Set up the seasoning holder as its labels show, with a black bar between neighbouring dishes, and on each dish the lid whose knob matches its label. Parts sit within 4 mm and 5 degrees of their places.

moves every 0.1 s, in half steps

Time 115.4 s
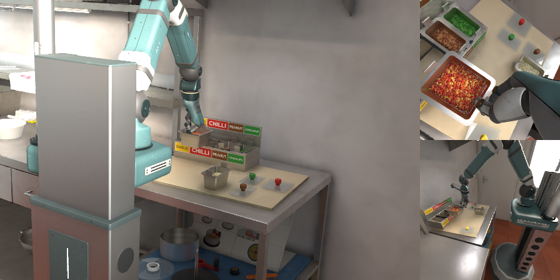C514 R486606699453578541566562457000t538551618i521543618m505540564e466490622

R527498549
R529498553502502499500
R528500551502502499500
R526502547502502499500
R525502546
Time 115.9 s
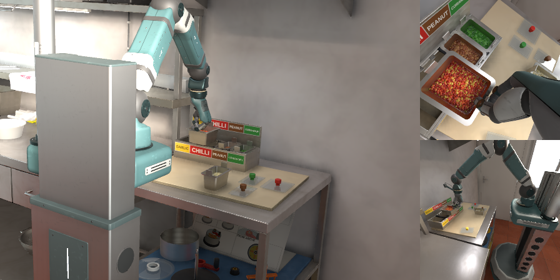C514 R493607713454578541565562456000t538551618i521543618m505540564e470498631

R525502546502502499500
R523502542
R520502537
R515500528
R510500518504502498500
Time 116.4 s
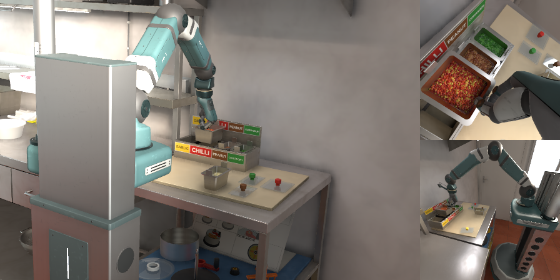C514 R498607723454578542565562455000t538551618i521543618m505540564e473505638

hold
R503496501
hold
R500498500
hold
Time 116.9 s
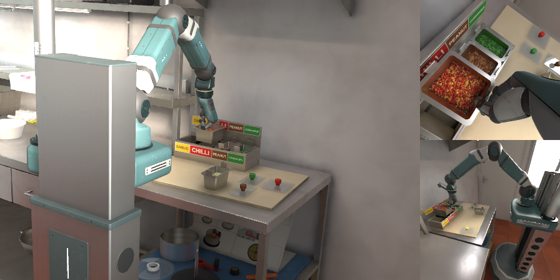C514 R498607723455578543565562456000t538551618i521543618m505540564e473506638

R500502500
R501506502
R501512502
R500516500
R501520497
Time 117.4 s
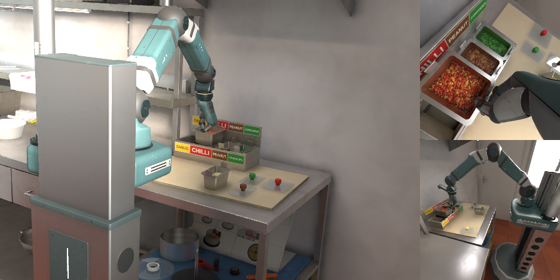C514 R498610724455578543565562456000t538551618i521543618m505540564e474507639

R502524499
R502528499
R499530498
R499528498
R499526498
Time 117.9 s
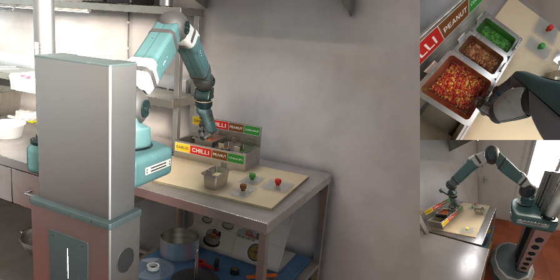C514 R498618724455578543565562456000t538551618i521543618m505540564e475510641

R502522499
R501516497
R502510499
R500508500
R500504500
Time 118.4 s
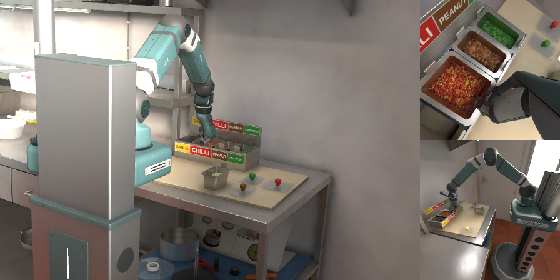C514 R498623723455578543565562456000t538551618i521543618m505540564e475513643

hold
hold
Rt509489503i499501499
Rt512480504
Rt513474504i499501498
R500502500498498501500t516487498i500501499
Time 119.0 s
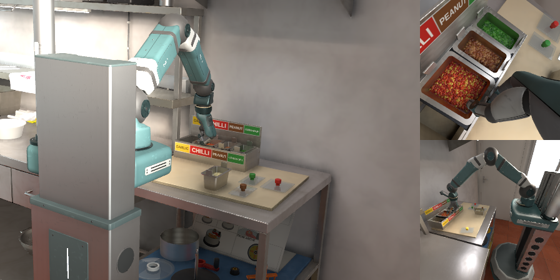C514 R498622723455578543565562456000t548535621i520544617m505540564e475513643

R500502500t511506495i500500501
R500502500500500500500t502514496
Rt494513499
hold
Rt495504501
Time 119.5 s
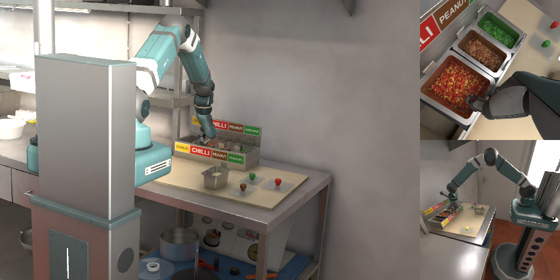C514 R498623723455578543565562456000t552543618i520544618m505540564e475513643

Rt497502500
Rt498501500
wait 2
R499498498
R499496498
R499492498
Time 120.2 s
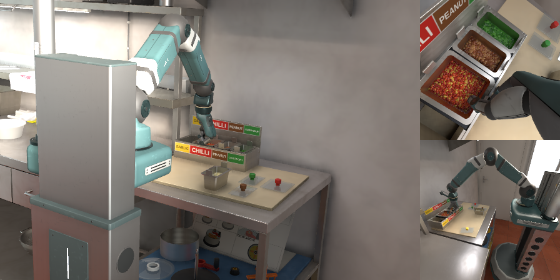C514 R498623723455578543565562456000t549545618i520544618m505540564e475513643

R499486498
R500478496
R500474491
R501476477500498500500
R503480460498496501500
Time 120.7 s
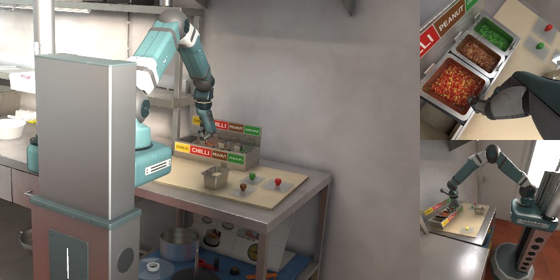C514 R498617721455578543565562456000t549545618i520544618m505540564e474508640

R506488433497494499500
R509494413497494499500
R508500399496494500500
R509502392496494500500
R511504391496496500500
